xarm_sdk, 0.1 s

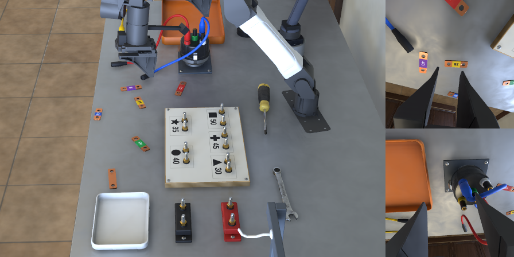R 260 -52 157, 8 5 -100, 1 100 5, 75. L 457 140 87, 12 4 -99, -1 100 4, 33. Camera 695 1608 1033, -19 -77 -61, -97 23 0
right.set_servo_cartesian([259.8, -51.5, 156.6, 177.3, 4.4, 179.0])
right.set_gripper_position(849)
left.set_servo_cartesian([457.5, 140.5, 86.8, 177.4, 6.6, -180.0])
left.set_gripper_position(377)

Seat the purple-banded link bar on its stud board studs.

right.set_servo_cartesian([259.7, -51.6, 156.5, 177.3, 4.4, 179.0])
right.set_gripper_position(850)
left.set_servo_cartesian([478.0, 115.8, 73.8, 178.0, 8.5, -179.8])
